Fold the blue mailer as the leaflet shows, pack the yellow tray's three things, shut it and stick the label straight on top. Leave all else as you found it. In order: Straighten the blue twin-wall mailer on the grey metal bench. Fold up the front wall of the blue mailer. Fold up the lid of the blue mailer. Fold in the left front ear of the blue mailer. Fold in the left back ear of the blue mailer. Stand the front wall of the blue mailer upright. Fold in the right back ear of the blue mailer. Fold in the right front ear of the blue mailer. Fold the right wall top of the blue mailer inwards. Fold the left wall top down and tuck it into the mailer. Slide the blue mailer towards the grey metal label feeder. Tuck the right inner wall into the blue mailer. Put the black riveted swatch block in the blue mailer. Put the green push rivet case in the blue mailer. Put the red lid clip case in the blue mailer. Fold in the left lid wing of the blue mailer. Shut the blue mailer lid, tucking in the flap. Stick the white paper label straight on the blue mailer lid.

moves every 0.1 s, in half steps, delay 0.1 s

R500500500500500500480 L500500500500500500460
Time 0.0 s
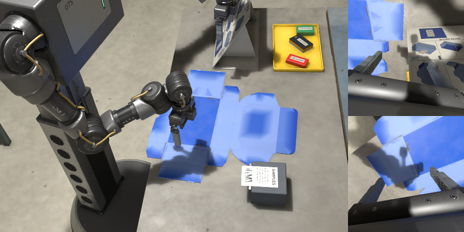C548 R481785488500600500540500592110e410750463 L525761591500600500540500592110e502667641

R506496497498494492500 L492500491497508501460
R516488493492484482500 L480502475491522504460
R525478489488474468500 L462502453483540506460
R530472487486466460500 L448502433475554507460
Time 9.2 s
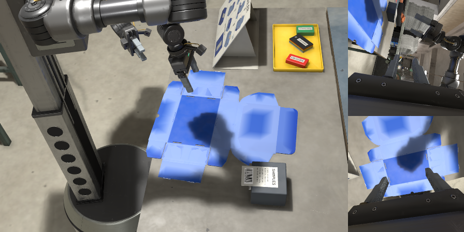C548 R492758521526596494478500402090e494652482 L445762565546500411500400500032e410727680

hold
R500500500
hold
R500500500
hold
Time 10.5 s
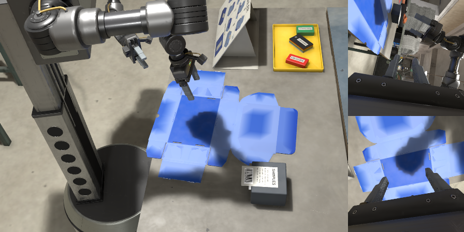C548 R492770521525597494478500402090e494662483 L445773565546500411500400500032e409736680

R500546500e500548500 L500548500e500548500
R500544500e500546500 L500546500e500546500
R500542500e500542500 L500542500e500544500
R500532500e498532499 L500532500e502540504
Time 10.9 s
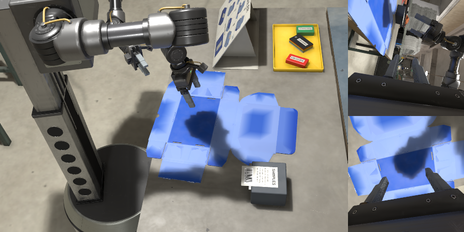C548 R492779521526597494478500402090e494672483 L445783565546500411500400500032e409746679

R498518499 L500518500e502526504
hold
hold
hold
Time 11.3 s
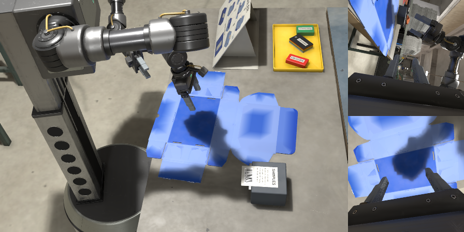C548 R492782521526596494478500402090e494676482 L445786565546500411500400500032e410751680

hold
hold
R500518500500500500515 L499520497
R500540500 L498542496
R500570500e502580489 L496572495
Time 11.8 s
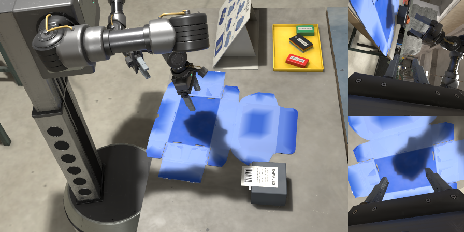C548 R492783521526596494478500402090e494677482 L445787565546500411500400500032e410751680

R501588498e497598485 L497586494
R499598497 L495584493
R499596497500500500500e488594493 L497564494500502500500
R498582499e485588482 L497536498
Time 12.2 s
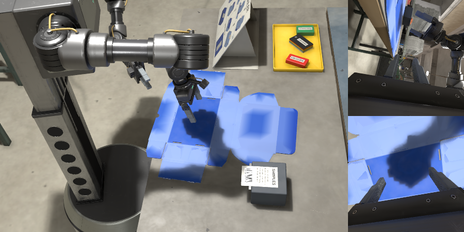C548 R492798521525597494478500402105e494693481 L445801564546500411500400500032e408758673

R498566499
R500544500
R500530500
R500514500
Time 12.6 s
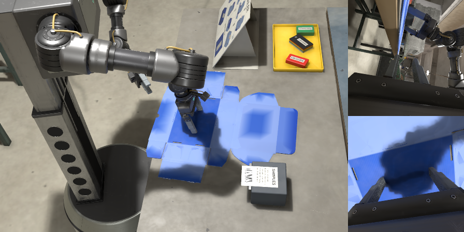C548 R492812521525597494478500402105e491707479 L444806564545500411500400500032e407760670

hold
R498514499
hold
hold
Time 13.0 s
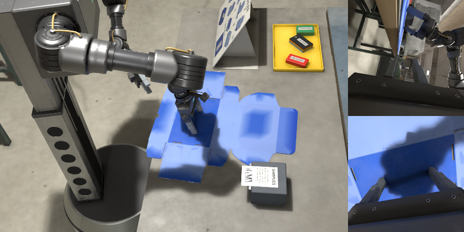C548 R492812521526596494478500402105e491707479 L444806564545500411500400500032e407760670

hold
hold
L504500500
hold
hold
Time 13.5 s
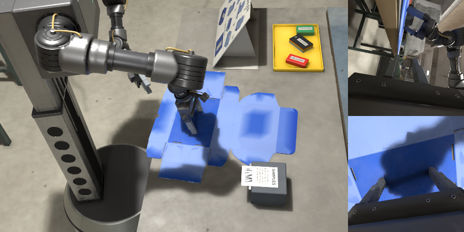C548 R492812521526596494478500402105e491707479 L444806564545500411500400500032e407760670

hold
R484512500 L504514498
R469512501 L504528498
R455512502 L503538495
R450512503 L500536496
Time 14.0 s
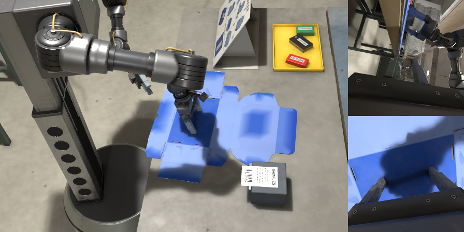C548 R490812521527596494478500402105e491708479 L445808564545500411500400500032e407761669

R448510502 L499524497
R452510503
R467510502
hold
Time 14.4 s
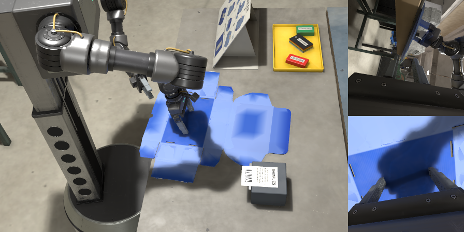C548 R483812522527596494478500402105e490710482 L445813563545499411500400500032e406763666

hold
hold
hold
L506500490
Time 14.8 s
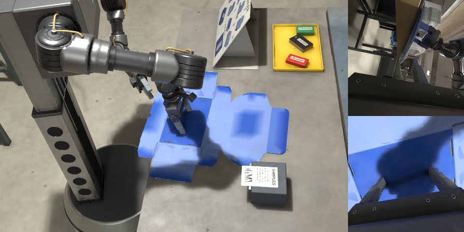C548 R481812522527596494478500402105e490710483 L445813563545500411500400500032e406763666

L515500478
L524500466500498500500
L531500458
L532500452
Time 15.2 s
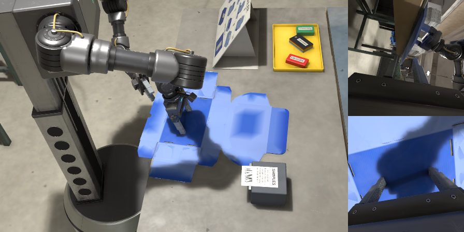C548 R481812522526596494478500402105e490710483 L448813559546500411500400500032e407764663

R494506499 L533498450
R498488499 L528500459502500501500
R506464497501500503465 L521500471502500501468
R523430492504500500500 L511500485
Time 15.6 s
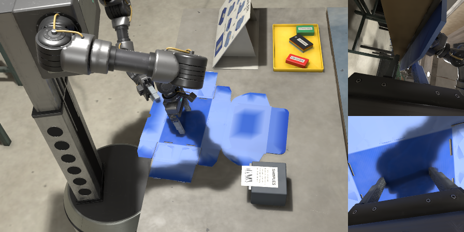C548 R481811522525597494478500402105e490710483 L454813550546500411500400500032e411767657

R529410482512500500500e511418440 L501500494
R534406462524500498500
R537416440536498498500
R539422428543498497500
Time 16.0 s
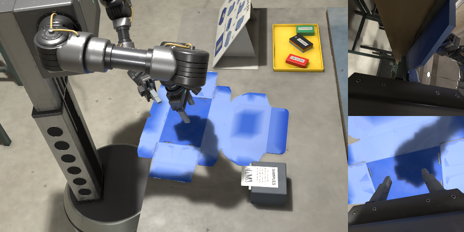C548 R486794517526596504478510403070e492697471 L455813549546500411500400500003e412767655

R539422423544498495500
R538420425545498494500
R539418428545498494500
R541418429545498494500
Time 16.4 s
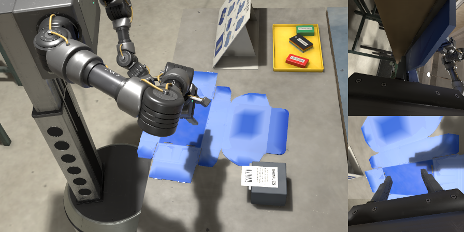C548 R494779503529590532480538410070e474690428 L455813548546500411500400500003e412767655

R541424429547498495500 L499498502
R539448432549496496500 L500488500499500497500
R539476437554494494500 L500476500
R537508443558492492500 L497458501499500495500e512488516
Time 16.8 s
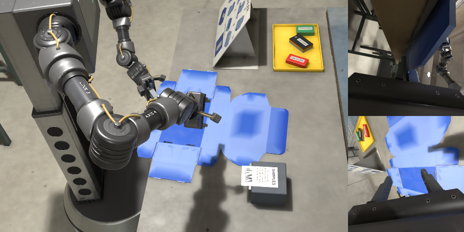C548 R502766489530575559483565426070e447689405 L454812549546500411499400500003e412767656

R536530445562490492500 L497446501498500492500e513486521
R535540446563488490500 L496438500495500488500e511486520
R533542447563488490500 L496438500495500488500
R532538449561488491500 L494440499495500488500
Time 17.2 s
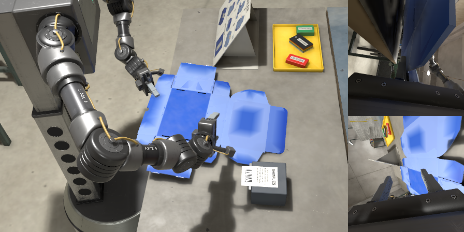C548 R509771478529543586492590457070e440697401 L454802549546497411495400501003e414765660

R530534452558488492500 L496442500497502489500
R523530460551490492500 L495442501497502489500
R516526468540494495500 L495440501497500489500
R507518479527498497500 L495446501494500490500
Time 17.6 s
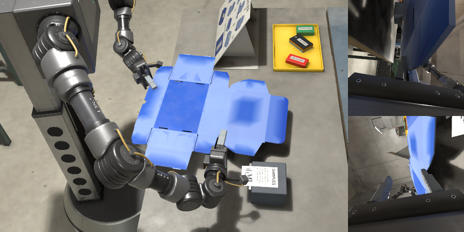C548 R515778469523509597500600491070e444720411 L453790549545493411488401502003e416762664

L496456500496500491500
L497474501
R502498504502500501500
L500498500
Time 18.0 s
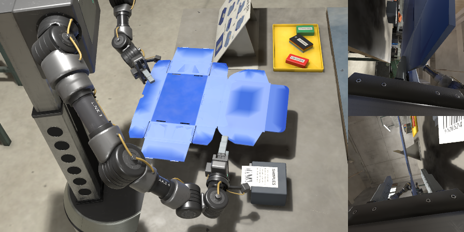C548 R515779467523500597501600499070e443732417 L452783549545490411484401503003e416760666

hold
hold
L500498500498500496500
hold
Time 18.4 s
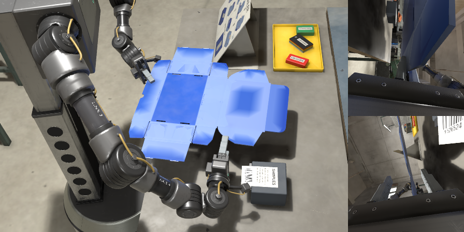C548 R515779467523500597500600500070e443732418 L452783549545490411484401503003e416760666

R502500513
R506500526
R511500550
R515500566
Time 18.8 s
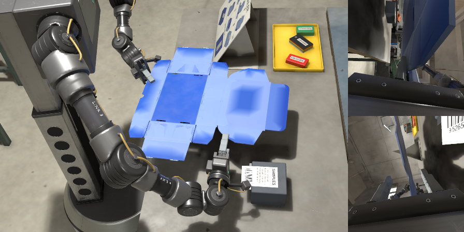C548 R516780470522500597500600500070e444732418 L452783549545489411483402504003e416760666

R517498579
R519500580
R516498569
R511500553500500500460
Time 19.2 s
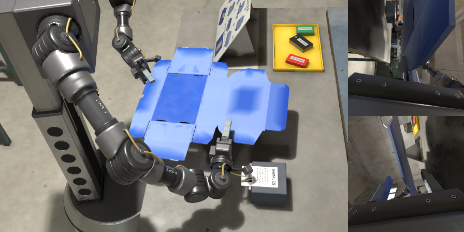C548 R519780485522500597500600500070e448731420 L452783549545489411483402504003e416760666

R507500532500500500460
R504500514500500500460
R501498503500500500460
R498500499500500500464
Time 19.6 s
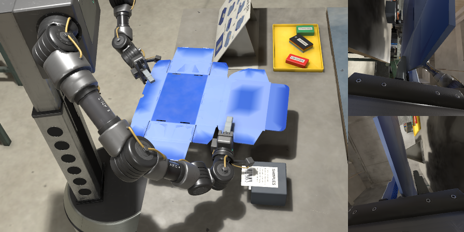C548 R521779490522500597500600500028e451732423 L452783549545489411483401504003e416760666

R498500499
hold
hold
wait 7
R501498498499500495500 L499502497501500505500
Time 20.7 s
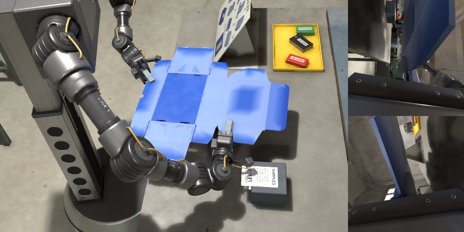C548 R520779490522500597500600500002e450732422 L452783549545489411483402504003e416760666

R501498494496498486500 L499504490504498514500
R502496488493498475500 L497506482504498525500
R501496482491496467500 L496508475507498536500e508504491
R499494478492496461500 L498510471508498542500e514504487
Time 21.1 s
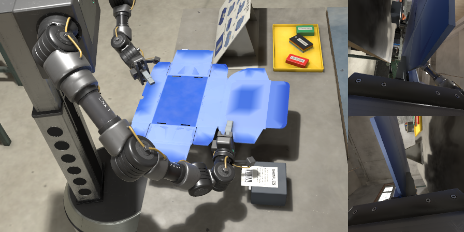C548 R521779489521500598511599497002e451731423 L452784546547496412495400501003e416761665

R496496479493496459500 L499512469509496544500e518504485
R493496480493496459500 L502514469511496545500e520504481
R490496481492496458500 L502512469510496547500
R488496481492496458500 L505514468510496547500
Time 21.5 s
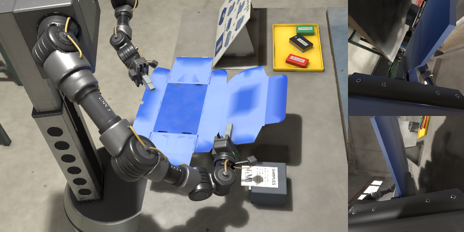C548 R520778484519500598537593493002e451731423 L452786540547516413524403495003e419762662

R484498484493496459500 L507514467508496546500
R481500485494494458500e499510506 L510514467508496546500
R478504485494494458500e498512508 L511514465508496546500
R478504485494494458500e496514507 L513516466508494546500
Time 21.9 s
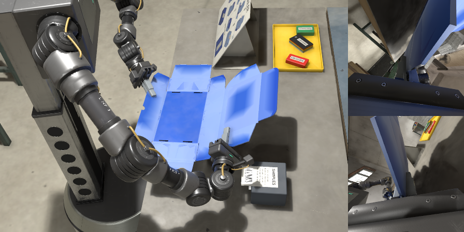C548 R518778480517500599561578489002e451731422 L452789534541534415552415491003e424762658

R476506486493494459500e493512505 L514516464508494546500
R474506485493494459500 L515518465505496547500
R472508484495496460500 L517518466505496547500
R470512485496496459500 L517520466505496547500
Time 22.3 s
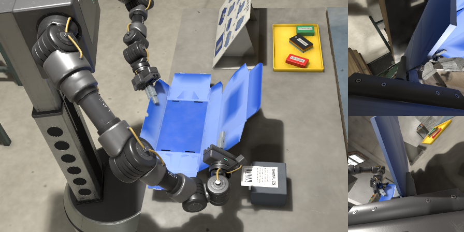C548 R514779477515501599580558488002e450733423 L454793528530549418575435489003e436759651

R470512485496494459500 L515520465505494547500
R468514484496494459500 L517522466505494547500
R467516486498494460500 L517524466505496547500e560470447
R465520485498496460500 L518524469505496547500
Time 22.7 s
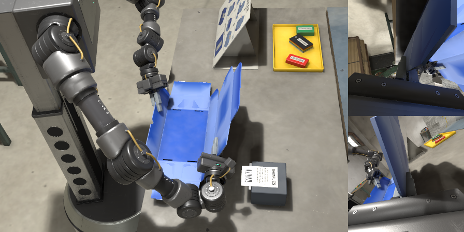C548 R508782473512501599593534488002e447737424 L457797521516559421591461489003e449754642

R465520489498496460500 L518524473504496549500
R463516493499498458500 L518520480504496549500
R461510500499498458500 L518514489504498546500
R463506504498498464500 L516506496501498538500
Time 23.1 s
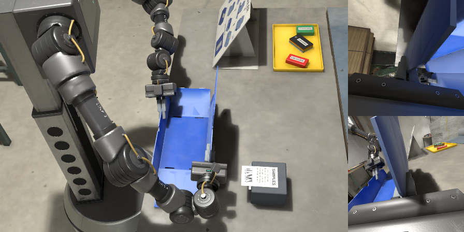C548 R502785471511500599599506489002e443742425 L460801517498565424599491489003e458749633

R469508505497498473500 L514504496499498530500
R479510504500496484500 L509502496499496518500
hold
hold
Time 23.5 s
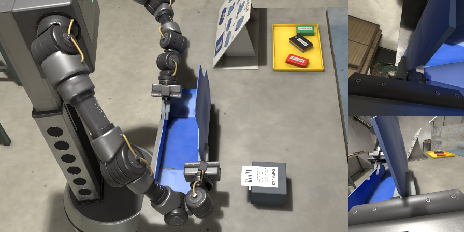C548 R498785471511501599599488490002e441742425 L462802517487565425599508489003e461746629

R495510501
hold
L505500499498498503540
L505500499498498503540
L504500498499498502540
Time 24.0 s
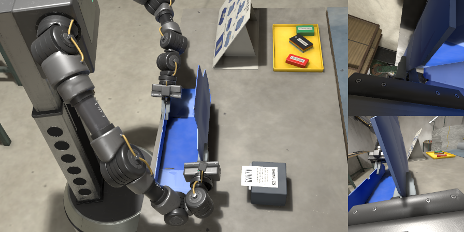C548 R497785471510500599599488490002e441742425 L462802517487565425599508489003e461746629

L503500499497498501540
L503500499500498500540
L503500499500500500540
L502500497500500500531
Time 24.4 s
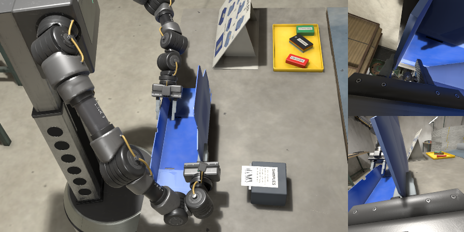C548 R497785471511500599599488489002e441742425 L462802517487564425599509490054e461747630

hold
hold
L503500499
L502498501503500499500
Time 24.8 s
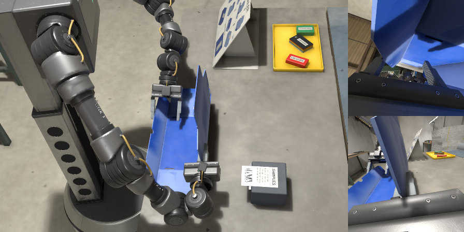C548 R497785471510500599599488490002e441742425 L462802517487564425599509490086e461747629

L497488505506500497500
L491474511514502492500
L483458518523502488500
L474452525529504486500
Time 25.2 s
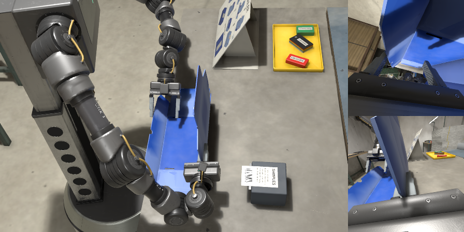C548 R497785471510500599599488490002e441742425 L461798518489569428599506490085e462745630

L458462538530502487500
L443480551530502492500e531460483
L426496564528502495500e520472489
L421506570524502498500e514480487
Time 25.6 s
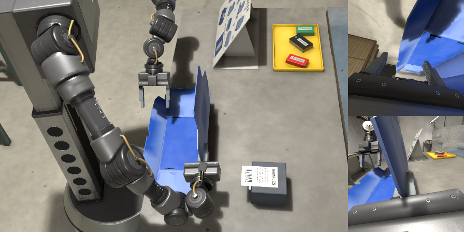C548 R497785471510500600599488490002e441742425 L452792526494582443599500490085e469737627

L417512572524500498500
L425522566522500499500
L447546553516500500500
L470570540511502502500
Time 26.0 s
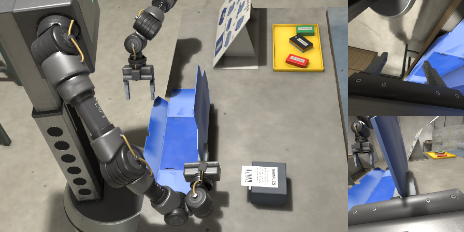C548 R497785471510500600599488490002e441742424 L437795539496589455599500490085e471734624

L489572528
L502556517
L526526508500500500500
L554504503
